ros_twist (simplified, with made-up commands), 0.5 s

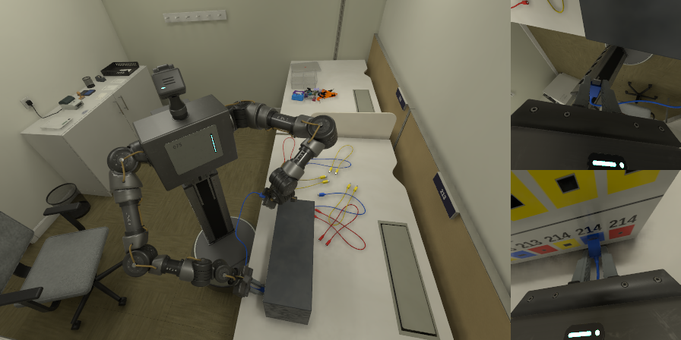R 584 -15 42, 48 53 -70, 74 -67 0, 20. L 308 206 231, -63 -1 -77, 46 -80 -37, 20. Base. Camera 925 -137 1127, -63 31 -71, 52 85 -9

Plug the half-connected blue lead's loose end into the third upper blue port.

right_twist: {linear: {x: 0.009, y: 0.012, z: 0.000}, angular: {x: 0.00, y: 0.00, z: 0.00}}
right_gripper: {position: 0.000}
left_twist: {linear: {x: -0.001, y: 0.001, z: 0.000}, angular: {x: 0.00, y: 0.00, z: 0.00}}
left_gripper: {position: 0.000}
cmd_vel: {linear: {x: 0.000, y: 0.000}, angular: {z: 0.002}}
